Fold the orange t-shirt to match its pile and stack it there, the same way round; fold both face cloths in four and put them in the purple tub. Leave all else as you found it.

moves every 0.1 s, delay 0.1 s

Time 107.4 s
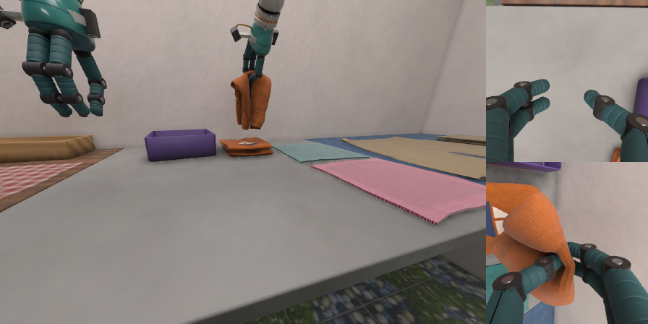C517 R505472400479567571474426562000t500489645i512505647m488506645e578452317 L434499323500600499477500597039t500529646i512472646m488472646e386450267 E486517

R495502521506504506500
R494504521506502503500
R495503522507501502500
R494505522507500502500
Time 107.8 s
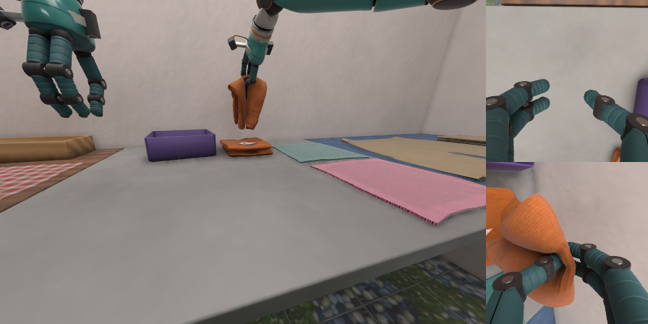C517 R503473410479559578485419557000t500489644i512505647m488506645e574454319 L434499323500600499477501597039t500529646i512472646m488472646e386450267 E486517

R494505522507500502500
R494504523507500502500
R494505523506500501500
R494505522506500501500
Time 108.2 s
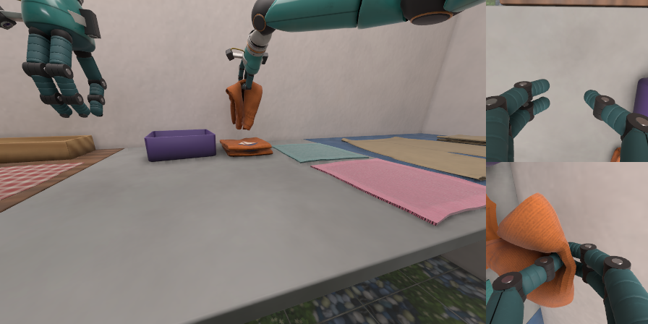C517 R500476420478550584488413549000t500489644i512505647m488506645e568459320 L434499323500600499477500597039t500529646i512472646m488472646e386450267 E486517

R496503513
R499501504
hold
hold
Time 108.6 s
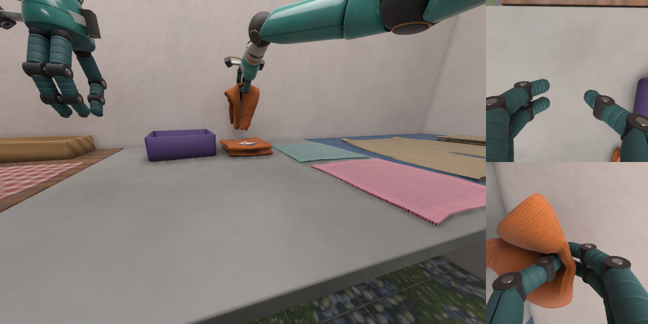C517 R499477426477546586488411544000t500489644i512505647m488506645e563461321 L434499323500600499477501597039t500529646i512472646m488472646e386450267 E486517

hold
hold
hold
hold
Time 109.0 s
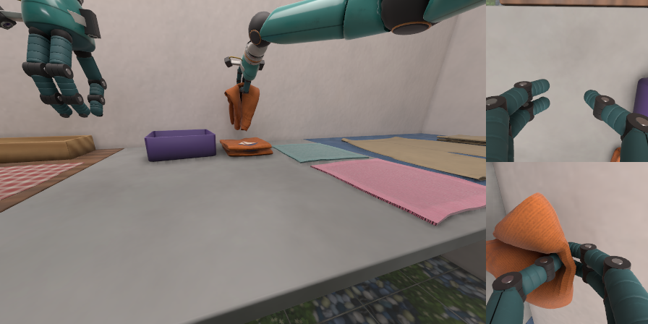C517 R499477426477546586488411544000t500489644i512505647m488506645e563461321 L434499323500600499477501597039t500529646i512472646m488472646e386450267 E486517

hold
hold
hold
hold
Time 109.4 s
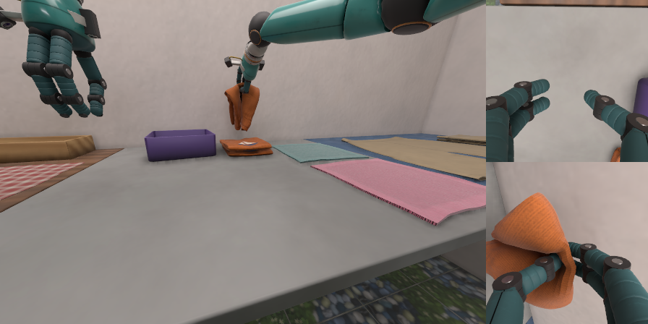C517 R499477426477546586488411544000t500489644i512505647m488506645e563461321 L434499323500600499477501597039t500529646i512472646m488472646e386450267 E486517

hold
hold
hold
hold
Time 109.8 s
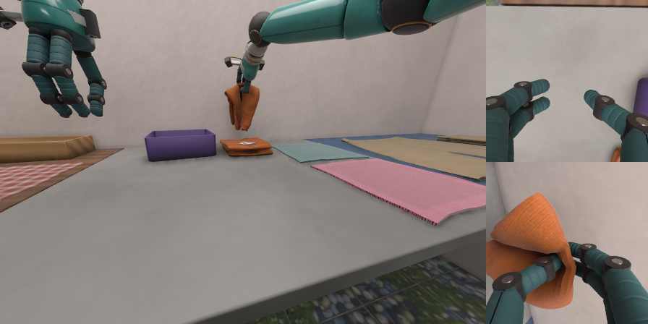C517 R499477426477546586488411544000t500489644i512505647m488506645e563461321 L434499323500600499477501597039t500529646i512472646m488472646e386450267 E486517

hold
hold
hold
hold
